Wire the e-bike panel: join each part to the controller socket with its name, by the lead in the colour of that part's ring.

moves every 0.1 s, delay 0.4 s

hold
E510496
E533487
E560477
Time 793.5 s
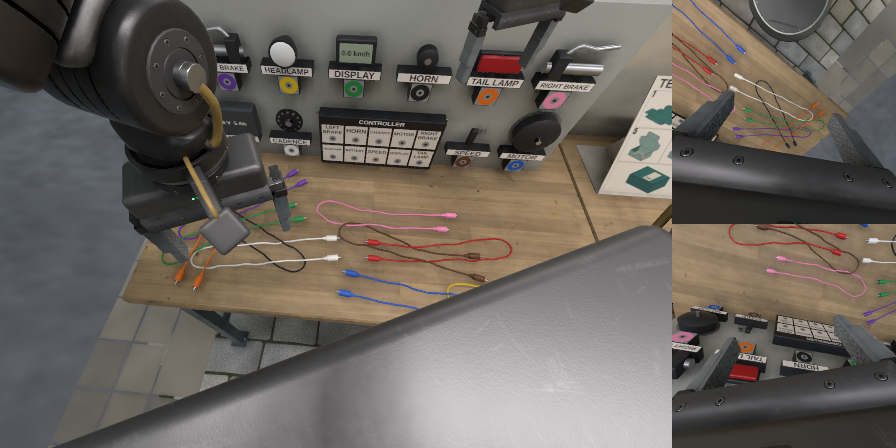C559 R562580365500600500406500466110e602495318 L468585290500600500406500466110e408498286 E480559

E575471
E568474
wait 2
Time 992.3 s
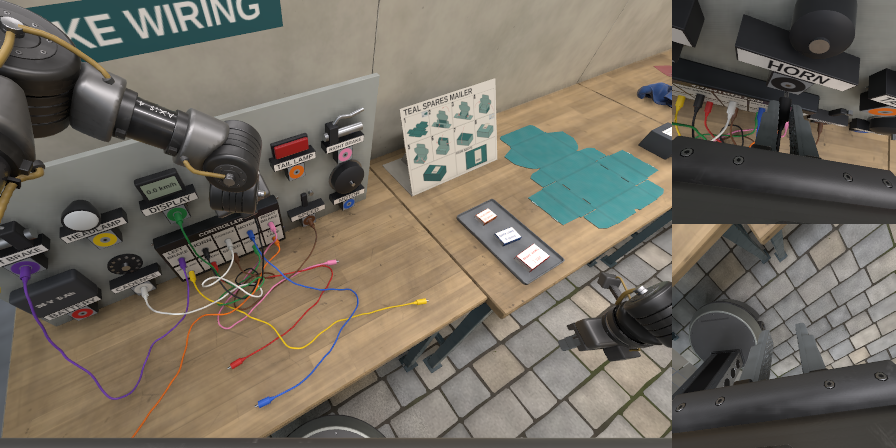C551 R620668297499600510599500510028e655562254 L443638372478576561587487547014e415542326 E500552

L494499512e492505499
L492500515e491507499
L493500514
L495500510
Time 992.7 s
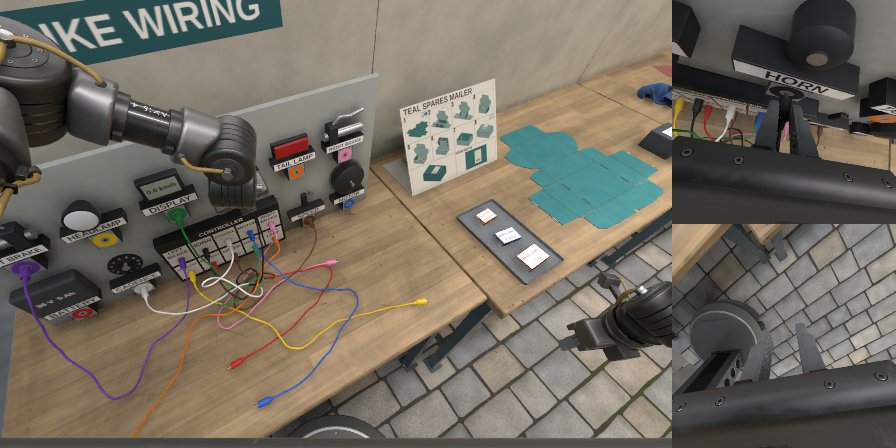C551 R620668297499600510599500510028e655562254 L442638375478576561587487548014e412544326 E500552

L498500505e501504501
L501500500e503506502
L501500499e503505502
hold
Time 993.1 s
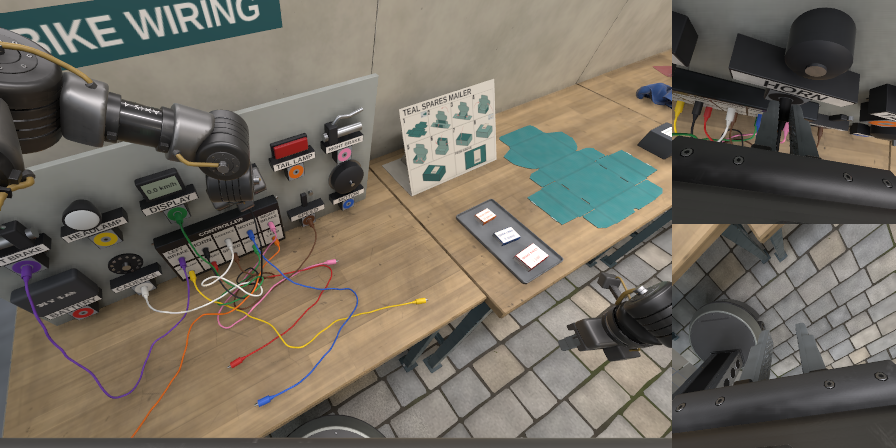C551 R620668297499599510599500510028e655562255 L440638377478577560587488547014e408546326 E500552

L501500499
hold
hold
E500507
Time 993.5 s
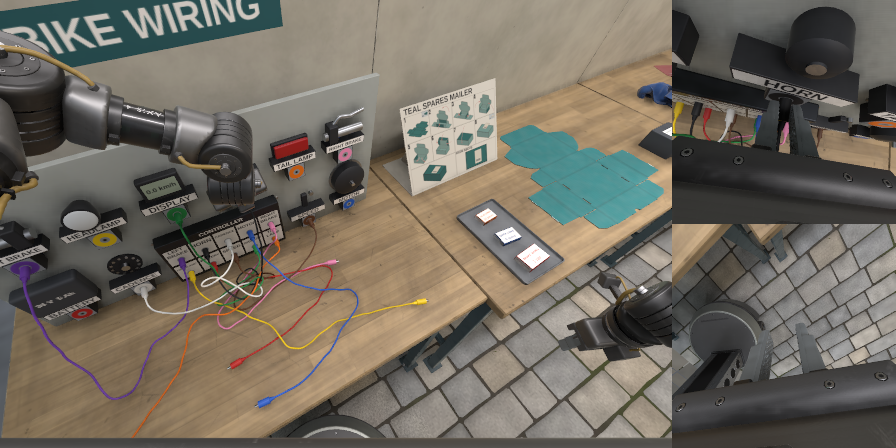C551 R620668297499600510599500510028e655562254 L441638375477576561587488548014e409547325 E500552

E500526
E500546
E500553
E500540
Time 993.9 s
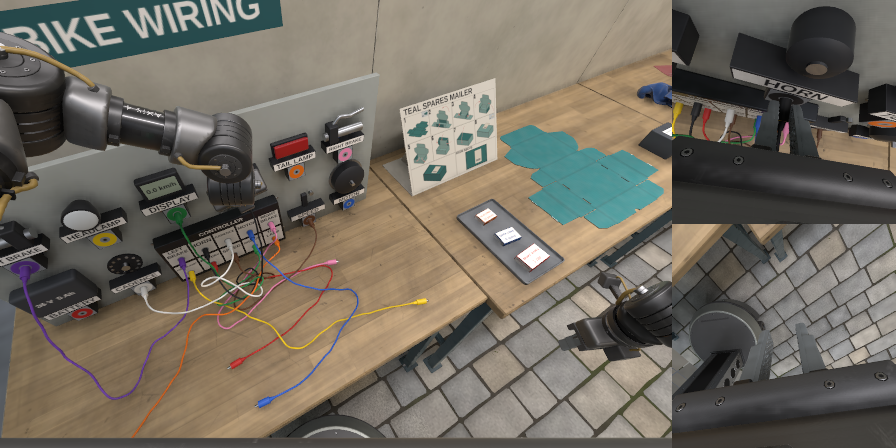C551 R620668297499600510599500510028e655562254 L441638376478576561587487548014e409547325 E500552

hold
hold
hold
hold
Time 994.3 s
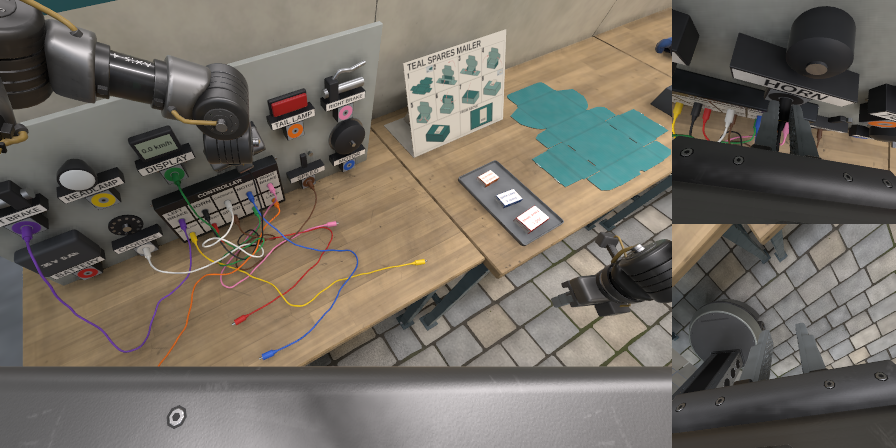C560 R620665298499600510599500510028e655559256 L441635377477576561587487548014e409544327 E500560

hold
hold
E500498
L501500499500500500500 E500484
E500463
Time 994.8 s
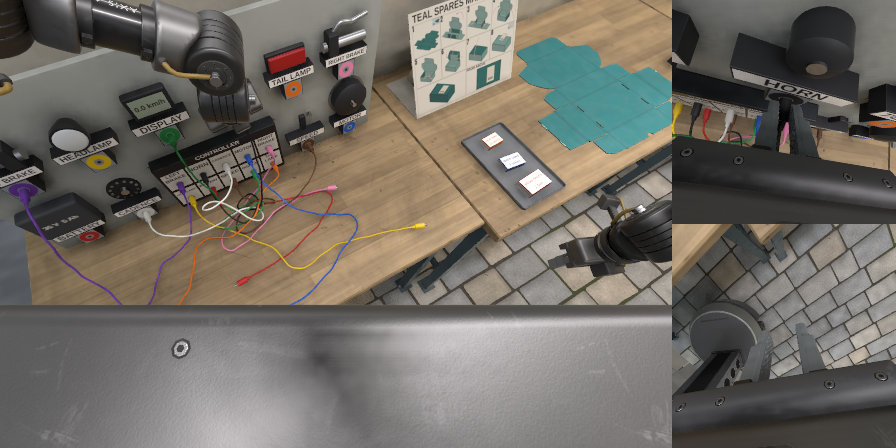C564 R620663299499600510599500510028e655557257 L441634378477576561587487548014e409543328 E500564

E500448
E500452
hold
hold
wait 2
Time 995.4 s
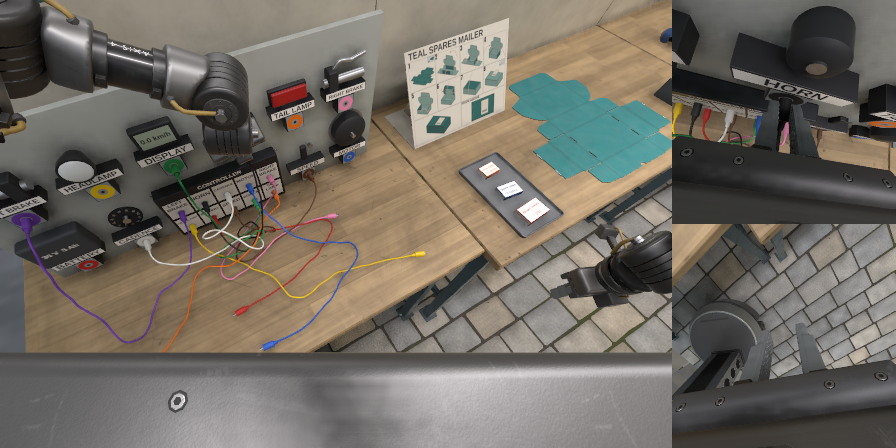C557 R620666298499600510599500510028e655560255 L441636377477576561587487548014e409545326 E500558

hold
hold
hold
L501500500500500500514
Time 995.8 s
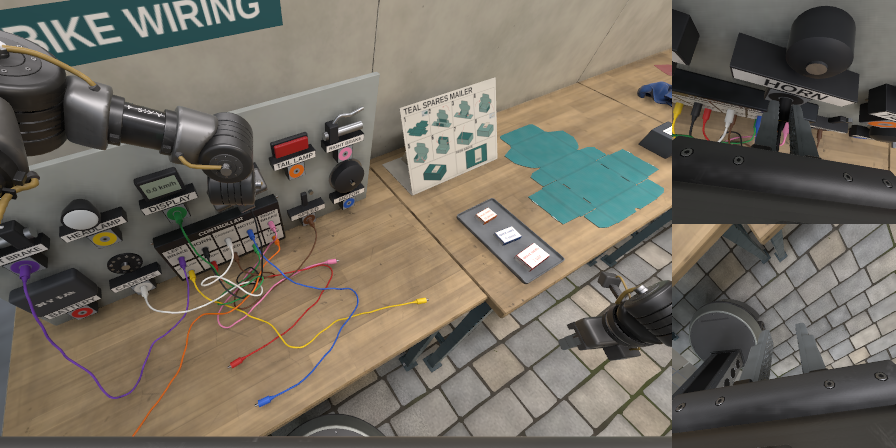C552 R620668297499600510599500510028e655562254 L441638376477576561587487548014e409547325 E500552

L500501501
hold
L500500499
L504498492
L509495483
L517493470e520488503
L521492459e539474504
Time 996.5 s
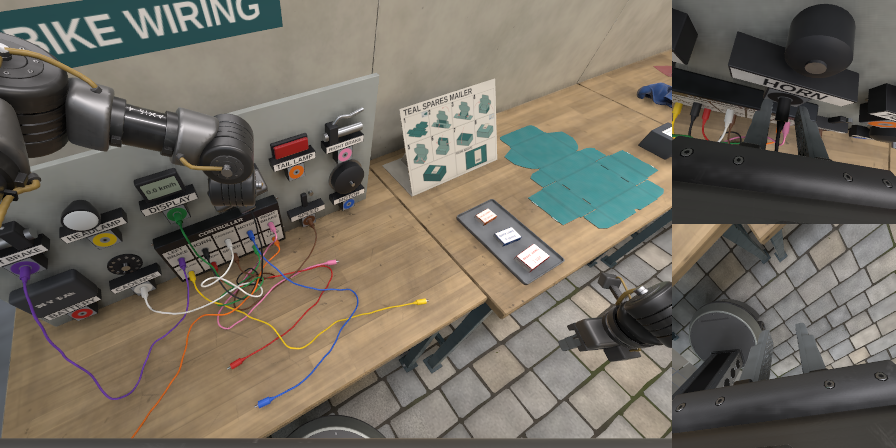C551 R620668297499600510599500510028e655562254 L441638376477576561587487548028e409548325 E500552

L522494448500500500500e556468503
L515500442498498499500e560472500
L496511442493487496500e544482498
L475522446488474493500e511496500
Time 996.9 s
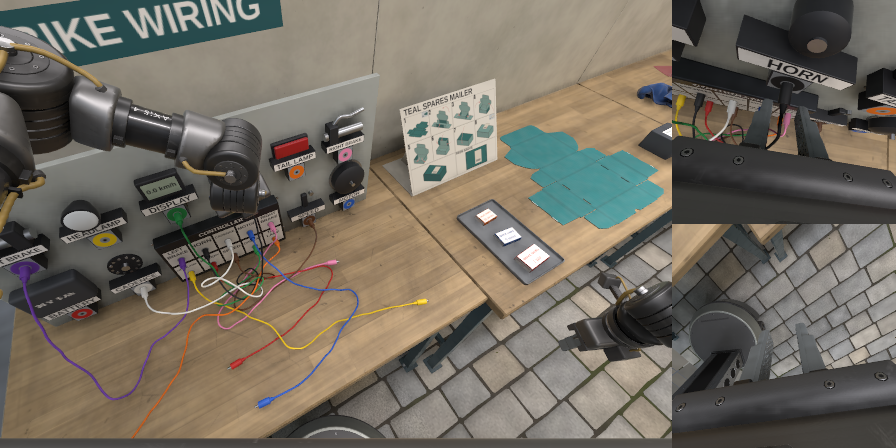C551 R620668297499600510599500510028e656562254 L445637369478576561587487548028e413546326 E500552

L462530449486466489500e478510502
L459532450486464487500e453520502
L458532451488464486500
L460530452491464487500
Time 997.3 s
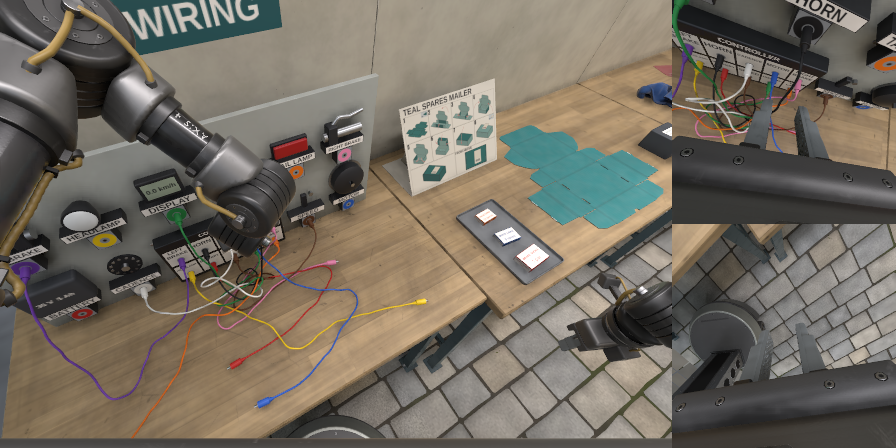C551 R620668297499600510599500510028e655562254 L450636351478577560586486549028e433535326 E500552

L461529451494463489500
L462528451496462491500e440535485
L462527452498462494500e443536482
L460527452498462496500e447533477
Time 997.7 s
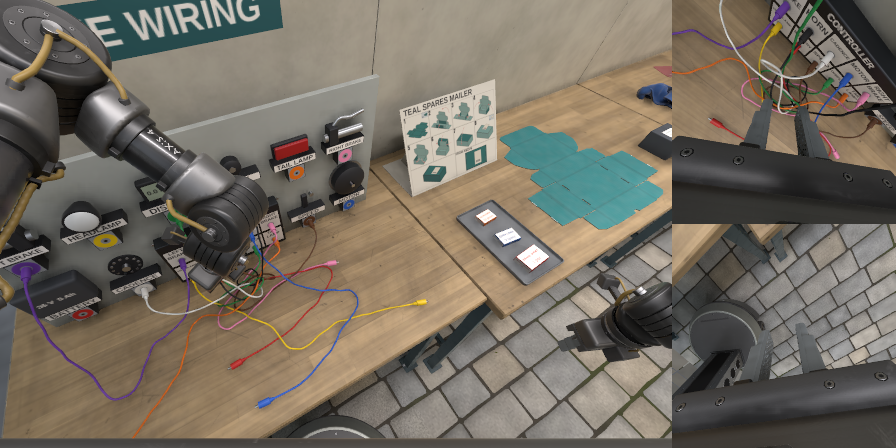C551 R620669297499600510599500510028e655562254 L435650328470591529548488587028e420543326 E500552

L460526452498462499500e452534473
L461525451496462502500e455532471
L462523450495462504500e456529467
L463524449493462505500e457528462
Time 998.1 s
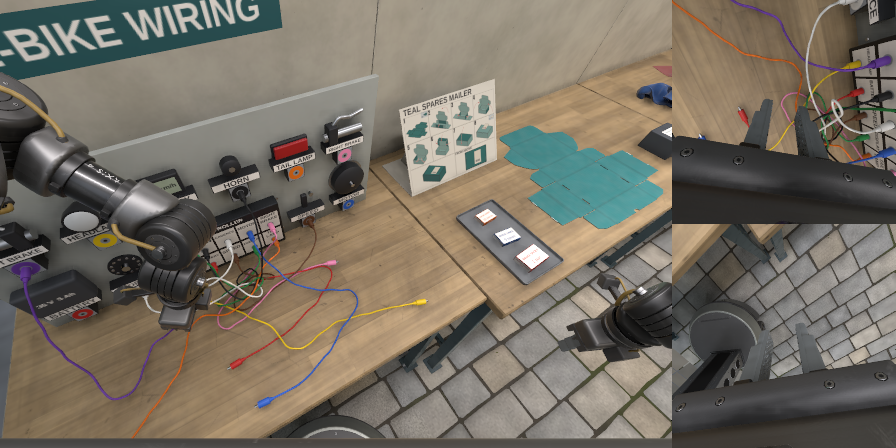C551 R620669297499600510599500510028e655562255 L421660311472596510502490599028e395555321 E500552

L463524448490462506500e460525460
L464523448488462506500e463521458
L467523448487462505500e464520453
L470523449486464504500e467519451
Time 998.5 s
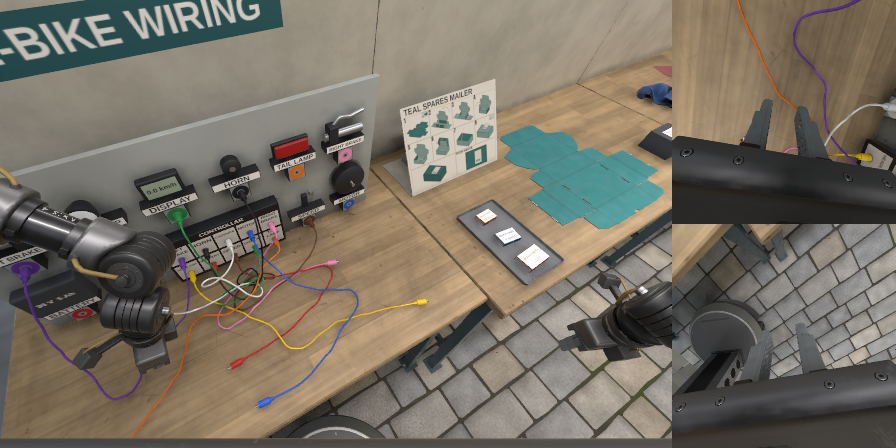C551 R620668297499600510599500510028e655562254 L403671289472595489445494583028e377568309 E500552

L475524454487466502500e473519453
L481523463489471501500e481515462
L489518476493480500500
L495513487497490499500
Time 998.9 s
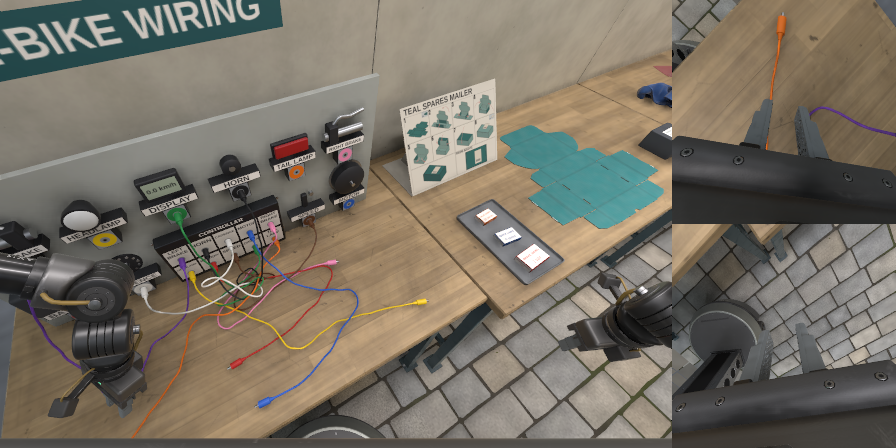C551 R620668297499600510599500510028e655562254 L389681268478589460410498544028e361577292 E500552

L499507495
L500503498500499500500
hold
hold
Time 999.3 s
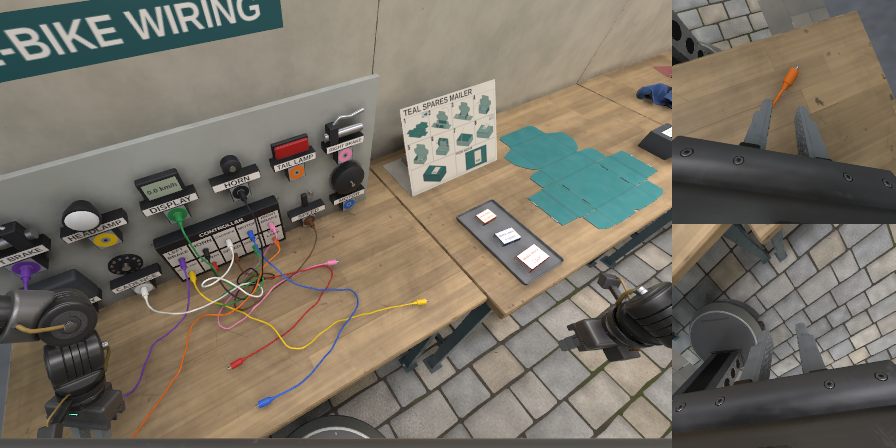C551 R620668297499600510599500510028e656562255 L381690252496581441400500505028e353584277 E500552

hold
L500501495500510500500e502507500
L500504488500519500500e506513502
L500508481500525500500
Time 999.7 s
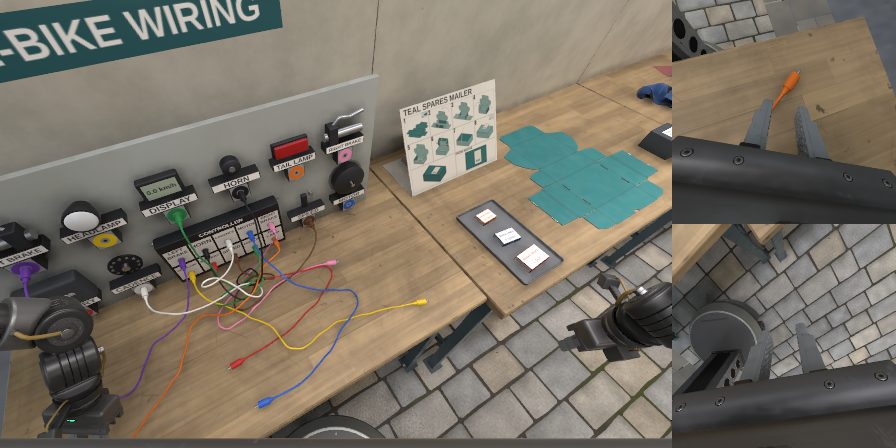C551 R620668297499600510599500510028e655562254 L380692251499581441400500502028e353584276 E500552

L498511480500525500500
L497514481500520500500
L496515483500513500500
L495514487
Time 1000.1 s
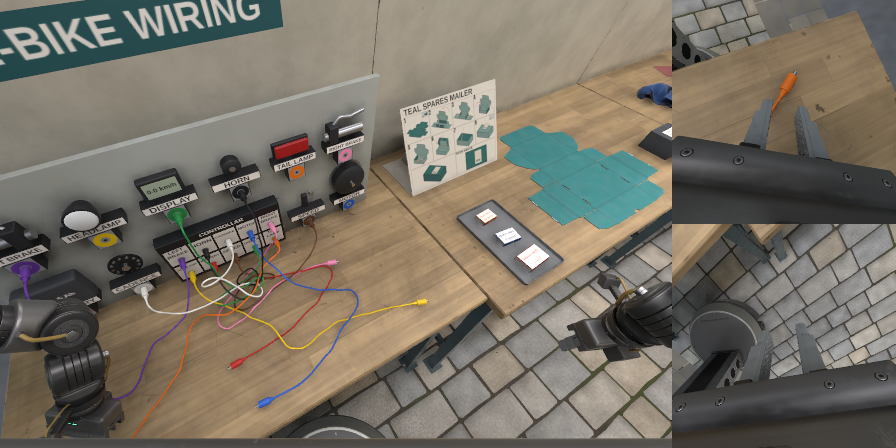C551 R620668297499600510599500510028e655562254 L381692249494581441401500510028e354587276 E500552

L495513491500502500500
L497509494e499507492
L499505497500500500472e498506491
hold
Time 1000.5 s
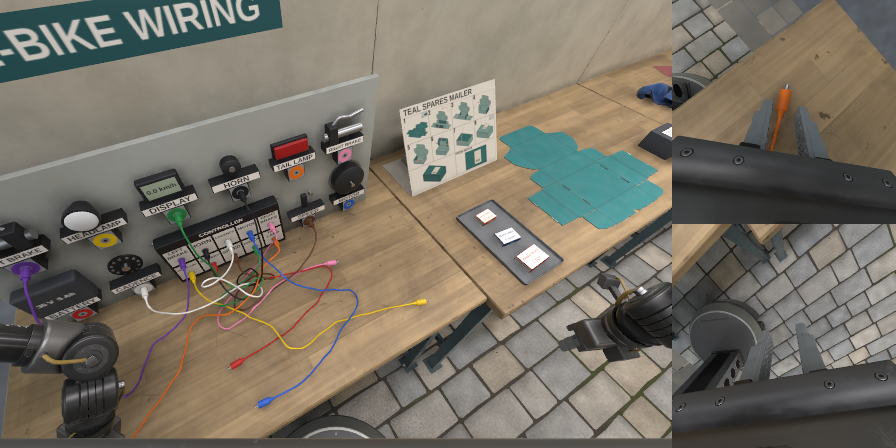C551 R620668297499600510599500510028e655562254 L379698241476581446409500541028e358594278 E500552

hold
L500500500
hold
hold
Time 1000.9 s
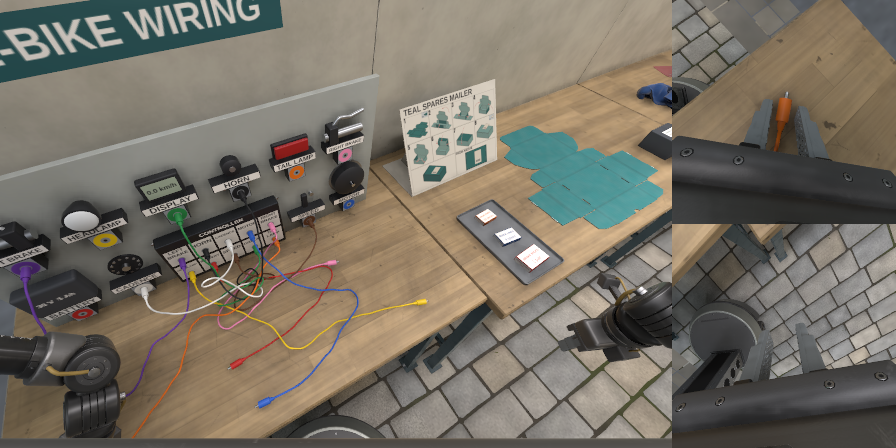C551 R620668297499600510599500510028e655562254 L378702238475581446409500542028e358597275 E500552

hold
hold
L501492502
L504482504
L508466509501500499500
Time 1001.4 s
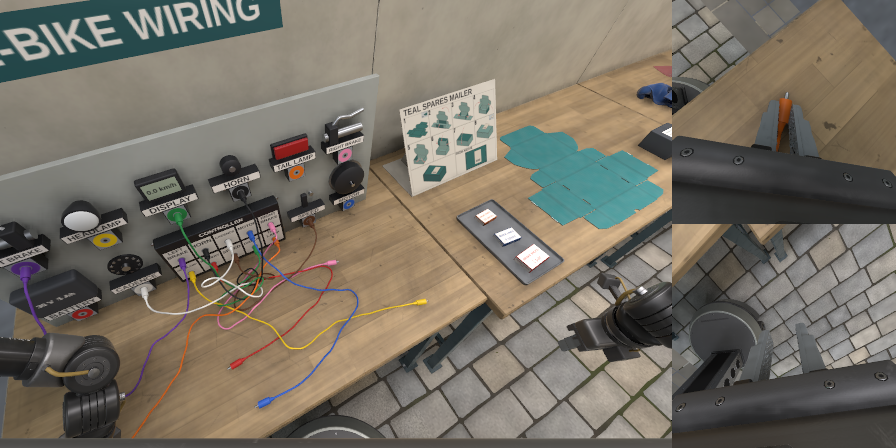C551 R620668297499600510599500510028e655562254 L378702238475581446409500542014e358598275 E500552

L513455513
L518449521502500498500e494471513
L523450528502500497500e501467525
L528453537503503495500e509464535
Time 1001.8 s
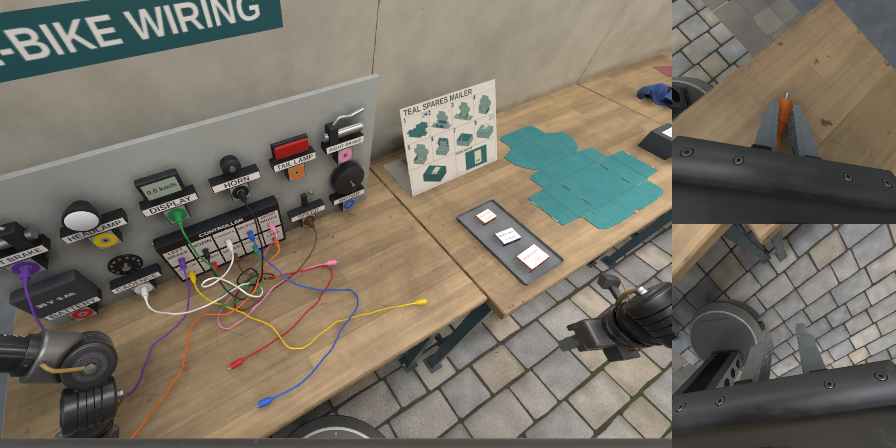C551 R620668297499600510599500510028e655562254 L379697239475581447409500542014e357596275 E500552

L533458544504507494500e517465542
L537465549505512492500e525468546
L541470553506516491500e531467548
L543476555506519490500e538469547
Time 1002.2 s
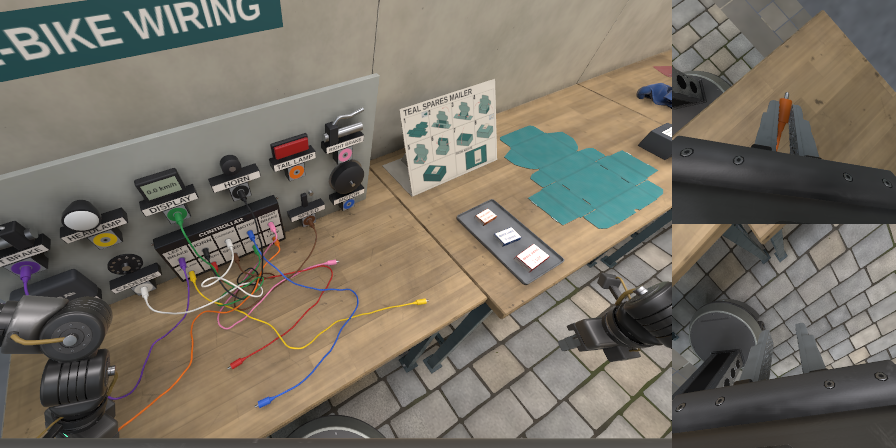C551 R620668297499600510599500510028e655562255 L387677249478584450410502543014e355584280 E500552

L544480557505521489500e537471540
L545484556504522489500
L546485557503524490500e539480531
L545487555502526492500e549474533
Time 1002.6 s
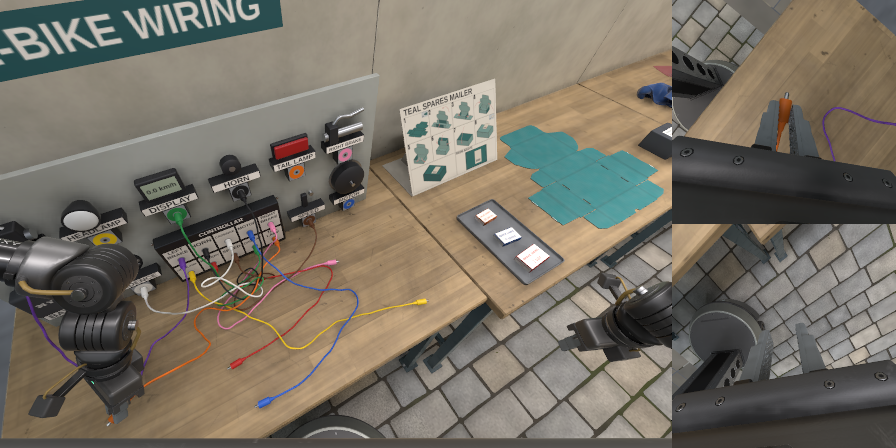C551 R620668297499600510599500510028e655562254 L402663268480590460419508559014e364571297 E500552

L545487555502527493500e552473530
L545487555502528495500e552477526
L544487555501530497500e555482522
L543487555501531500500e565476520
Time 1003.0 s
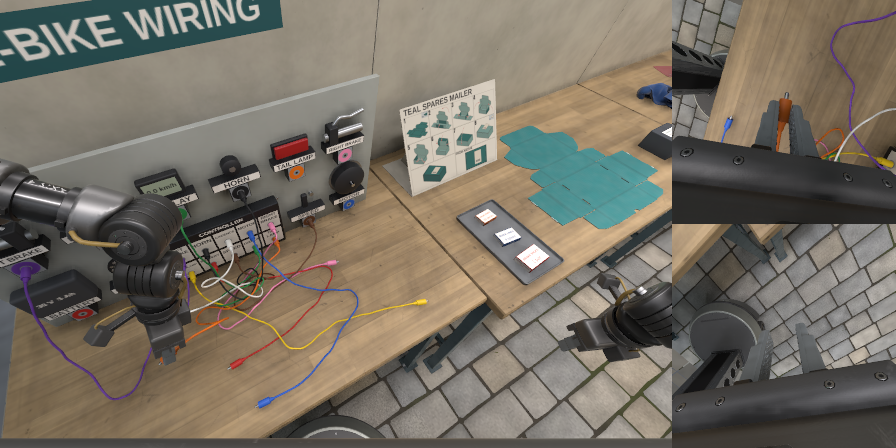C551 R620668297499600510599500510028e655562254 L420657291482594471444515581014e379561312 E500552

L542487555503532502500e569472516
L541486556505533504500e570476510
L540486557506533506500e568481504
L538486559508534507500
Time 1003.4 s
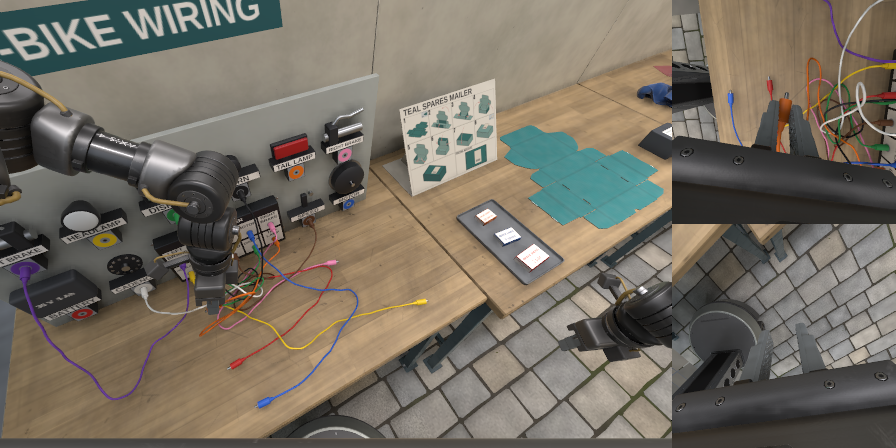C551 R620668297499600510599500510028e655562254 L438652313478595480481516597014e401551323 E500552

L537485561511534507500
L535486563513533507500
L533487565515533506500
L530489568516532505500e520507498
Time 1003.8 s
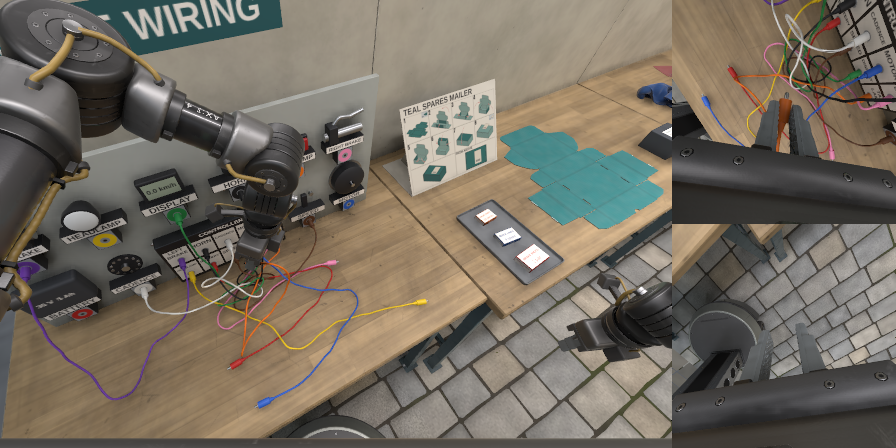C551 R620668297499600510599500510028e655562254 L452647333468595495520512597014e429542328 E500552

L526491569515530503500e504515502
L519495564512526501500e489523506
L510497556510521500500e484520506
L502500539506512500500e486514503
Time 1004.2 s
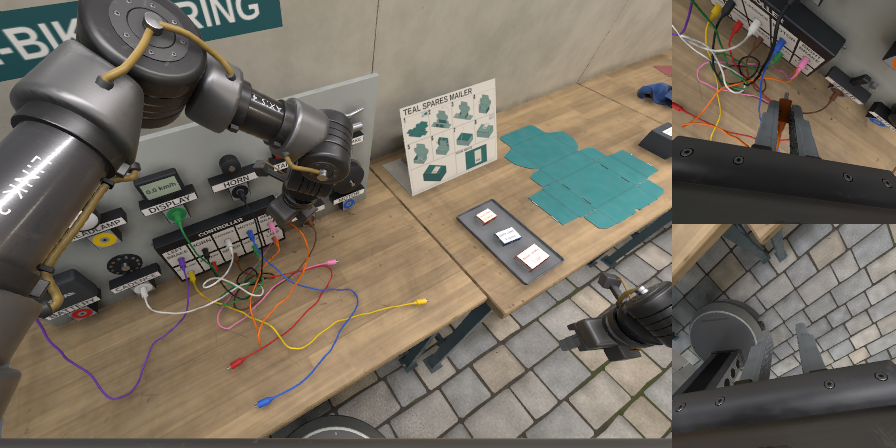C551 R620668297499600510599500510028e655562254 L469640362465588531566500575014e449539326 E500552

L498501523e492512502
L497501510e494507501
hold
L499500500501500500500
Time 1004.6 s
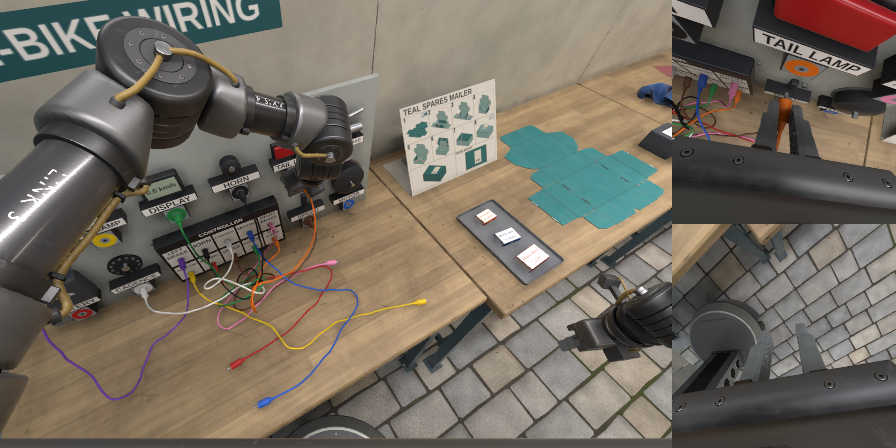C551 R620668297499600510599500510028e655562254 L476638384476582552585493551014e449546327 E500552

hold
hold
hold
hold
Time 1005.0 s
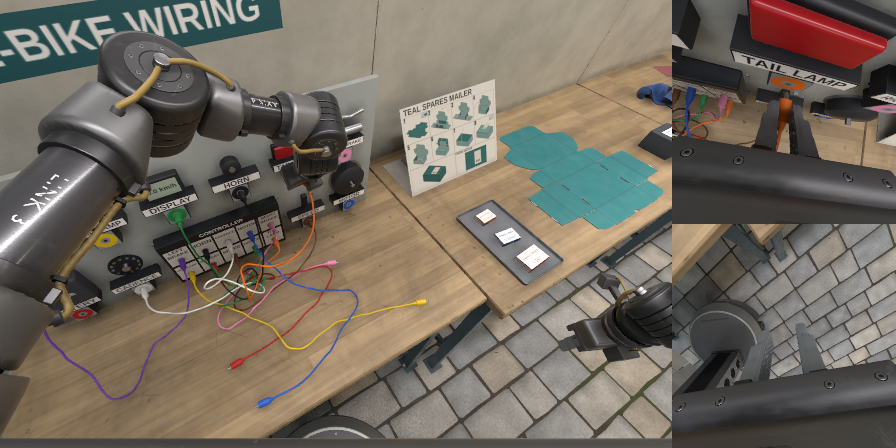C551 R620668297499600510599500510028e655562255 L476639390478581555588492548014e447549327 E500552

hold
hold
hold
hold
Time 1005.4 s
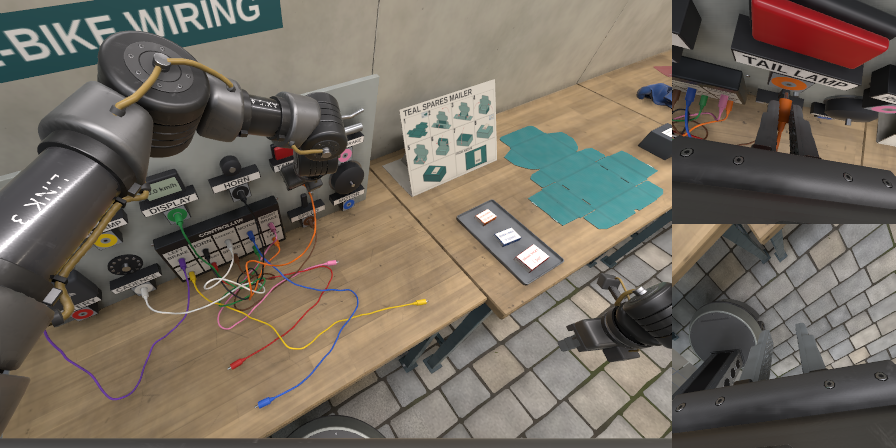C551 R620668297499600510599500510028e655562254 L476639390478580555588492548014e447549327 E500552

hold
L498500503
L497500505
L496500507
